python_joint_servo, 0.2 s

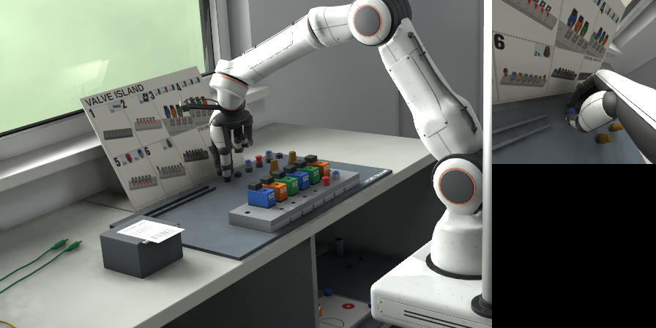R joints -1 25 91 -53 50 57, 744 -70 41, 1 0 -100, 71 -70 1, 17, tips 21 47 176, 34 85 178, 9 84 178, -14 57 94, -30 56 85. Torso joints 403. Base. Camera -564 1422 656, 61 -74 -29, -78 -62 -8
arm.servo_j([-0.016, 0.436, 1.591, -0.922, 0.867, 1.003])
arm.gripper.move(0.017)
arm.move_thumb(0.021, 0.047, 0.176)
arm.move_index(0.034, 0.085, 0.178)
arm.move_middle(0.009, 0.084, 0.178)
arm.move_ring(-0.014, 0.057, 0.094)
arm.move_little(-0.030, 0.056, 0.085)
torso.move(0.403)
base.move(0.000, 0.000, 0.000)

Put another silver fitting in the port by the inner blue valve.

arm.gripper.move(0.009)
arm.move_thumb(0.021, 0.050, 0.176)
arm.move_index(0.034, 0.080, 0.178)
arm.move_middle(0.009, 0.079, 0.178)
